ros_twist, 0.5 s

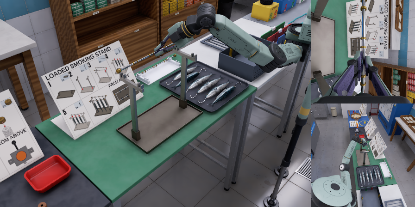R 691 563 335, 73 12 -68, 69 -19 70, 7. Base. Camera 125 1550 947, 41 -68 -61, -87 -50 -2

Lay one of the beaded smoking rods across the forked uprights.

twist: {linear: {x: -0.002, y: 0.001, z: -0.005}, angular: {x: 0.00, y: -0.02, z: 0.00}}
gripper: {position: 0.000}
cmd_vel: {linear: {x: 0.000, y: 0.000}, angular: {z: 0.000}}
